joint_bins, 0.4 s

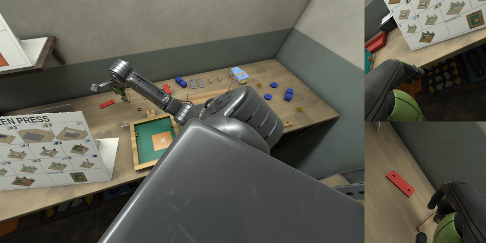R joints 30 21 -9 94 14 -86 20, 572 -284 878, 0 3 -100, 98 -19 0, 26, tips 17 19 106, 16 76 108, 7 43 74, -10 40 66, -21 39 60. L joints -15 52 36 133 74 -89 -5, 331 358 969, -1 -1 -100, -91 42 0, 96, tips 15 12 123, 21 -106 124, 4 -106 125, -13 -107 122, -28 -104 102. Torso joints 427. Base. Head -57 57. Camera 59 -58 1382, 29 -45 -84, -84 -54 0

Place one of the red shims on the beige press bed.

173 99 113 29 88 167 159 69 128 128 128 128 128 128 128 128 128 128 128 128 128 128 128 128 128 129 129 128 128 128 255 128 128 128 128 128 128 128 128 128 128 128 128 128 128 128 128 128 128 128 128 128
